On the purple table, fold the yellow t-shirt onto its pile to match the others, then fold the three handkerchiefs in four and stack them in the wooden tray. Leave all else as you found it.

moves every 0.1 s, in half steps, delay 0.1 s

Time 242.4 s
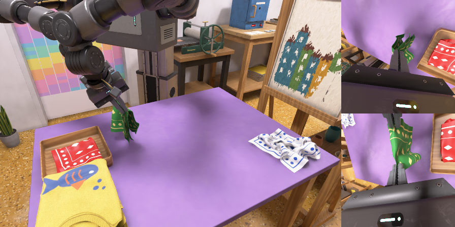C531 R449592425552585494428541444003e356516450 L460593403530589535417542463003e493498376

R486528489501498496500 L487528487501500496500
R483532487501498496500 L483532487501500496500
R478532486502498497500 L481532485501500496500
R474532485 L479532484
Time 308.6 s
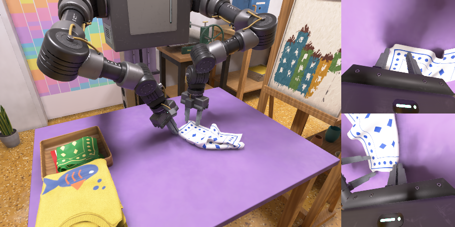C531 R505631426543590511444536426002e433539381 L523632443495600495576500435046e582538453

L500502500
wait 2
L500500500
L500502500
L500506500
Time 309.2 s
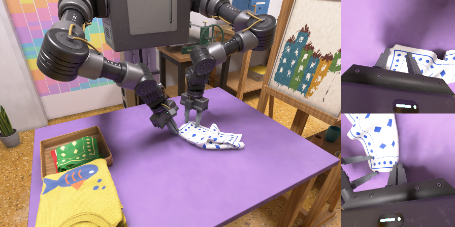C531 R505631425543590511444536426002e433539381 L523633443495600495576500434046e581539453

L500508500
L500508500500500500497
L500506500
L499508502
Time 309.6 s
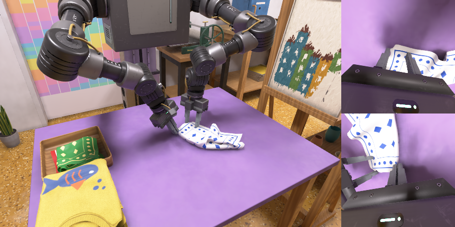C531 R505630426543590511444536426002e433539381 L523634443496600494576500435043e581540453

hold
L499506502502500501496
L500506500
L501506498500500503493
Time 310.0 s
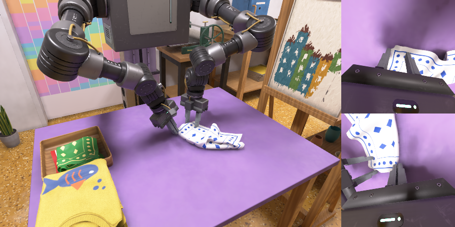C531 R505631426543590511444536426002e433539381 L523634443496600494576499435039e581540453

L504506498
L504506498500500503496
hold
L504506498502500501495
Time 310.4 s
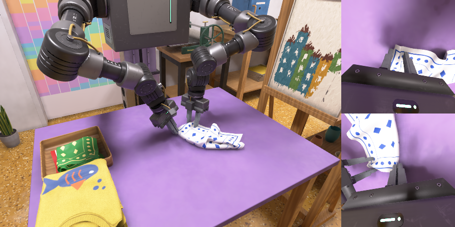C531 R505631426543590511444536426002e433539381 L523634442495600494576500435028e582540453

L505506496
L505508496500500500495
L505506496
L504506498500500500495
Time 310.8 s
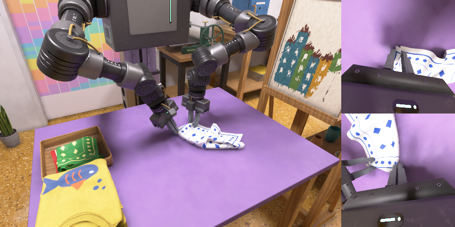C531 R505630426543590511444536426002e433539381 L524634442495600494576500435018e582540454

L505506496
L504506498502500501494
hold
L503508500
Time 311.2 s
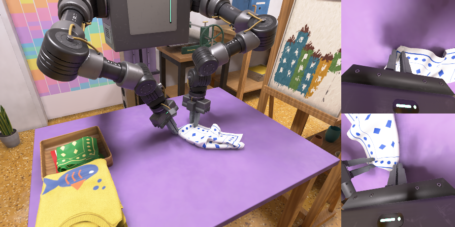C531 R505630426543590511444536426002e433539381 L525634441495600494576500434011e583539454

hold
L503506500500500500495
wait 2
R501498498 L503504500
R501494498 L503500500
R501490498 L503494500
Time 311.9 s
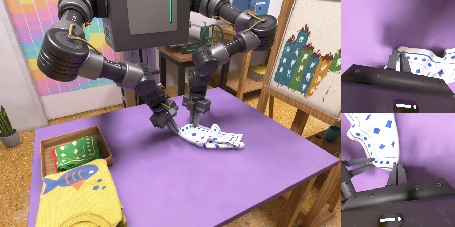C531 R505630426543590511444536426002e433539381 L525633441495600494575500434010e583539454

R501486498 L503486500
R503482500 L503478500
R503480500 L503474500
R503478500498500499500 L503474500
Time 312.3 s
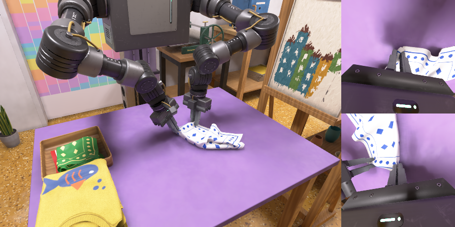C531 R506627425543590511444536426002e433536380 L525630441495600494575500434010e584537454

R504476498498502499500 L504474498498502499500
R504476498497502498500e504478495 L503474500495504496500
R504474498498502496500e502478497 L503474500494504498500
R502474497498504496500 L503474500494502498500
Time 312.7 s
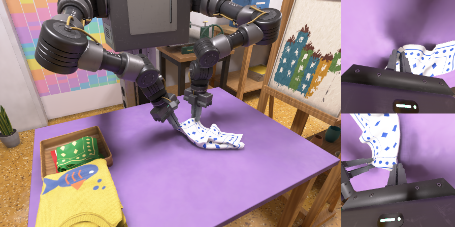C531 R506622425544589509444536426002e434532379 L526625441496600492574497433010e584532453

R502474497 L504476498494502498500
R504478498497502498500 L502478497495502496500e495472491
R503482500 L502482497495502496500e491468488
R503486500498502499500 L500486500e490472490
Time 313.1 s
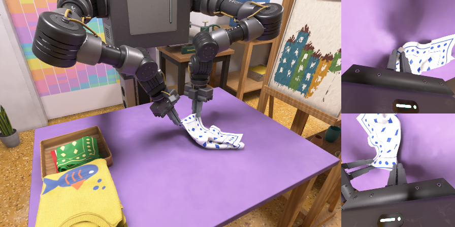C531 R507618424546588507443536426002e434529379 L527620440498599489573494432010e584529452

R501488498 L500490500498502499500e493474492
Le496482495
R500498500
hold
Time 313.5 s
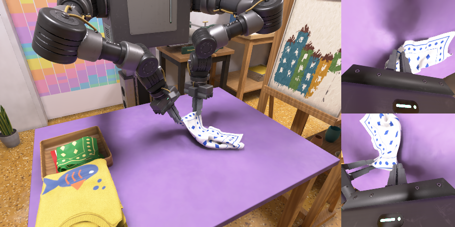C531 R507615424547588506442536426002e434527379 L527618440499599487573492432010e583523450

L500498500
hold
hold
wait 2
R500504500 L501502498499498502500
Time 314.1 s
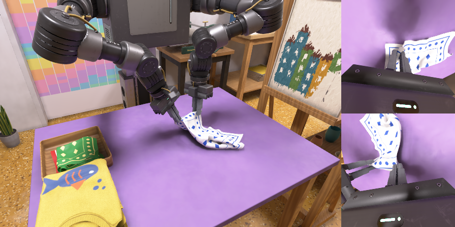C531 R507615424547588506442536426002e434527379 L527618440499599487573492432010e582523450

R498508499500498500500 L501504496
R498512496500496500500 L500506493500496500500
R498516493502496501500 L500508490
R497522490502494501500 L499510489503494500500
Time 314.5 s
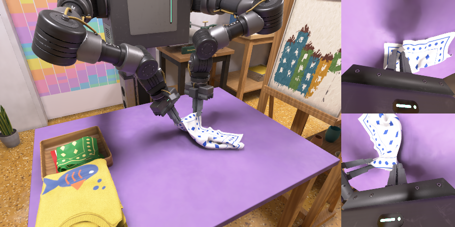C531 R507617424546588507443535425002e434528379 L527619439498599487574492433010e583524451

R495526491502494501500 L501512486502494501500
R496526489502494501500 L501514486502494501500
R496526492503494502500 L502514484500492500500
R496526489503492502500 L499512484500492500500
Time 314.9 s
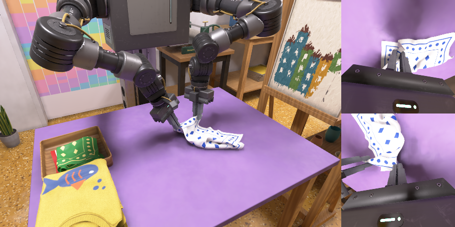C531 R506623422545589510446536424002e431532379 L527622436499599488577494436010e582526451

R495528491502492501500 L501512486502494501500
R495524491502494501500 L500512487502494501500
R496520492502496501500 L503510490
R495514494 L503506492500496500500
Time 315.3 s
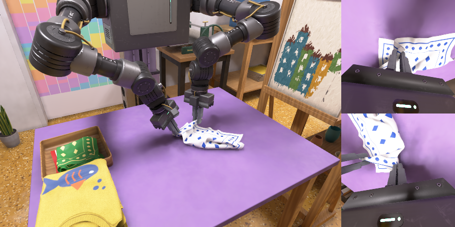C531 R506628420543589514450537422002e430535379 L527625433498599489580495440010e582528451

R495512496499498502500 L504504495
L502500497501498498500
hold
L503498502
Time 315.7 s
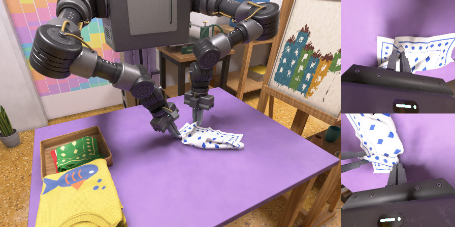C531 R506629419543589514451537421002e429536380 L527625432499599489581495441010e581529450

hold
L503498502500500500510
L503498502500500500503
L501496506501500498526
L501494508
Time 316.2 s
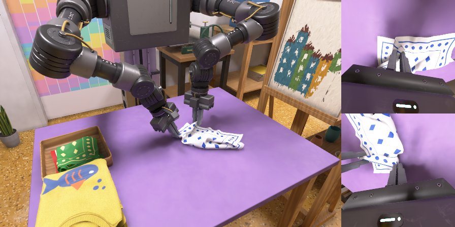C531 R506629419543589514451537421002e429536380 L527625432498599489581495441010e581529450

L495494509501500498526
L491492511
L490490513500500500514
L489490514
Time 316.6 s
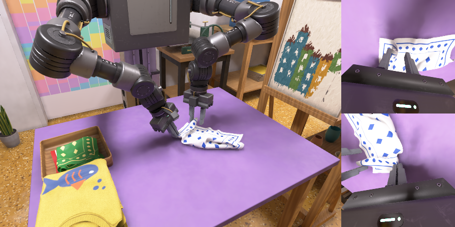C531 R505630419542589514450536421002e429536380 L526624434499600490581495441039e580528450

L487490513
L486490512
R500500500 L491492508
L495496506
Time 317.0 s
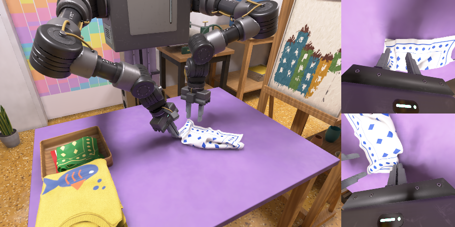C531 R505630419543589514450536421002e429536380 L524622436499599490581495441043e579527449

L499498502500500500503
L500500500
hold
hold
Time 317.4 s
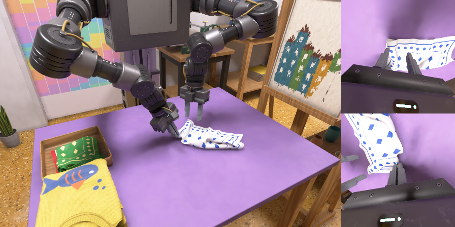C531 R505630419543589514450536421002e429536380 L523621437499599490581495441046e578527448

hold
hold
R501500498
R502500497 B499500500
R504500495 B497500500
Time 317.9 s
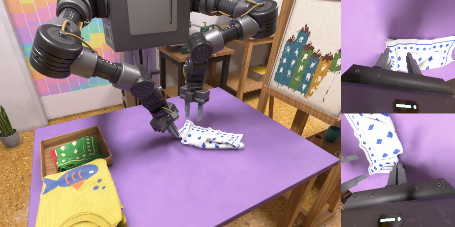C531 R505630419543589514450536421002e429536380 L523621437499599490581495441046e578527448

R503498492 B495500500
R505498491 B494500500
R507498488 B493500500
R508500486 B491500500
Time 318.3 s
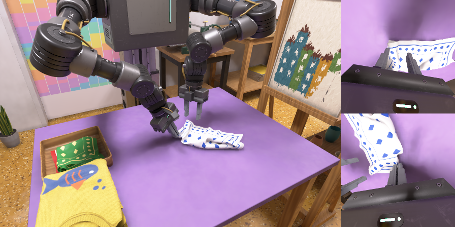C531 R505630419542589514450536421002e429536381 L522621439499599490581495441046e578527450

R509500482e506490499 B490500500
R510500480 B489500499
R511500479 B487500499
R511500476 B486500500
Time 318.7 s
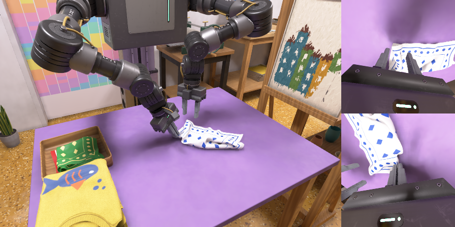C531 R505630419542589514450536421002e428534385 L520621443499599490581495441046e576527454

R512498474 B485500500
R514498473 B485500500
R515500471 B484500500
R515500471 B483500500
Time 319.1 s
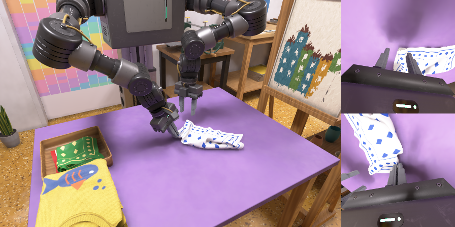C531 R505630419542589514450536421002e426534390 L517621448499599490581495441046e573527459

R515500471 B483500500
R516498472 B483500500
R516498469 B483500500
R516500469 B482500500
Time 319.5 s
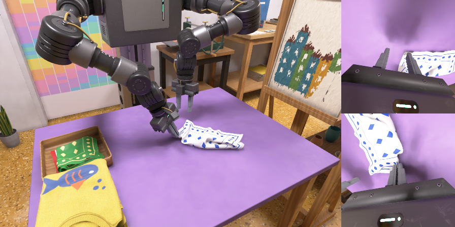C531 R505630419542589514450536421002e425533396 L514621455499599490581495441046e570527465

R515500471 B483500500
R515500471 B483500500
R515500471 B483500500
R515500471 B483500500
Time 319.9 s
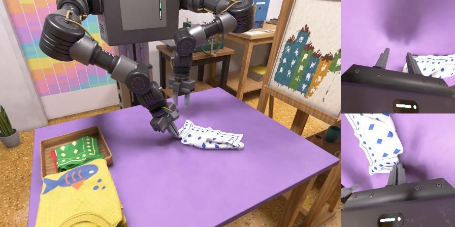C531 R505630419543589514450536421002e424533403 L511621461499599490581495441046e566527472

R514500473 B485500500
R512500474 B486500500
R511500476 B486500500
R511500479 B487500500
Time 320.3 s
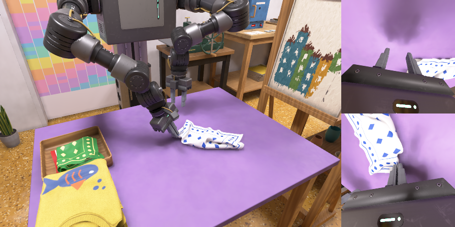C531 R505630419542589514450536421002e423533410 L508621467499599490581495441046e563527477

R510500480 B488500500
R508500483 B490500500
R508500483 B491500500
R508500486 B493500500
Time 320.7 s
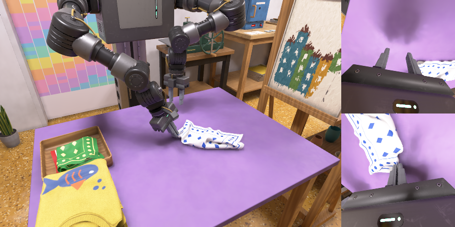C531 R505630419542589514450536421002e423533415 L506621471499599490581494441046e561527482

R506500489 B494500500
R503500492 B495500500
R504500495
B499500500
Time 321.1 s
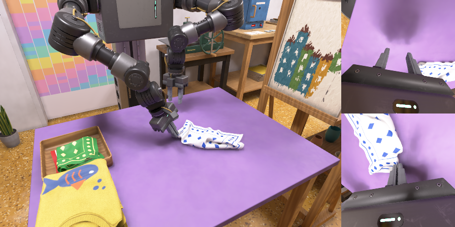C531 R505630419542589514450536421002e423533417 L505621473499599490581495441046e560527484

hold
hold
hold
hold
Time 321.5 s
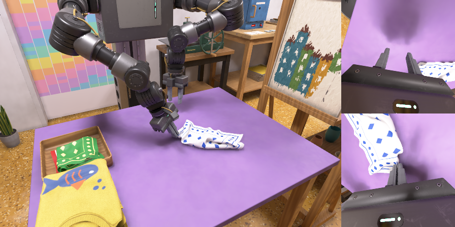C531 R505630419542589514450536421002e423533418 L505622473499599490581495441046e560527484

R499496502 L503498500500504497500
R500492500500500503500 L506496499501508496500
R502488501501500506500 L510496497500514493500
R500484503502500507500 L511494496500520490500
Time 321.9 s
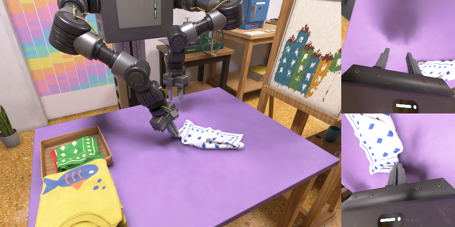C531 R505629419541590514450535421002e424532417 L505621473501600490578493438046e559526484

R500480503501500508500 L514492495501526488500
R500476503503500510500 L515490494501528486500e478470486
R502476504503500510500 L516492492501530486500e474466485
R502476504503502510500 L516492492501530486500
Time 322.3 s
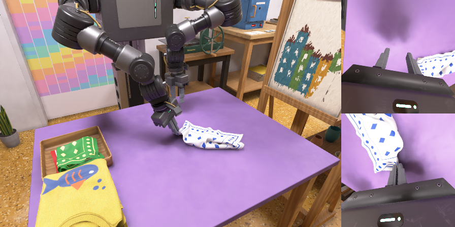C531 R505625420536592515448533422002e427529418 L508619472508599490565487425046e556523482

R502476504501500511500 L514492491501530486500
R505476504501500511500 L513490493499530484503
R505476504501500511500 L513492493499532484500e469470484
R504476505503502510500 L512492491501532486500e462464484
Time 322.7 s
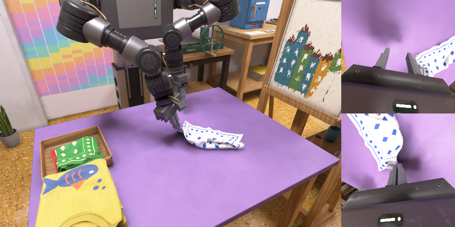C531 R506620420529594516445530422002e431524419 L511618470516598487545482413049e552518480

R504476505503500510500 L510492490502530484500e463470486
R502476504503500510500 L509492489501530486500e470484490
R504476505503500512500 L509492489499530484500
R506476505501500511500 L510494490499530484500
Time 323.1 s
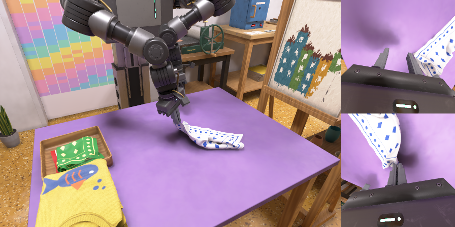C531 R506615421522596518442528423002e436520420 L513616468523596484522479405049e545512477

R506478505501500511500 L509494489501530486500
R504478505503500510500 L507494488501530486503
R505478504503500510500 L504496488499532484500
R505478504501500508500 L504496488499532484503
